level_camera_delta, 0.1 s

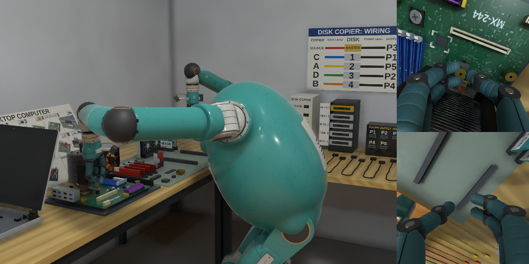R -28 350 1962, 0 100 1, -20 -1 98, 22, tips 0 -20 145, 12 19 146, -12 19 146. L -342 439 1416, 0 99 16, -22 15 -96, 7, tips 0 12 145, 12 -13 147, -12 -10 146. Base. Camera 500, 0 19 98, 100 1 0

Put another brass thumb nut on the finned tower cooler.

R500500500500500500499t500500500i500500500m500500500 L500504500500500500493t500488495i500512496m500508497 B500500500
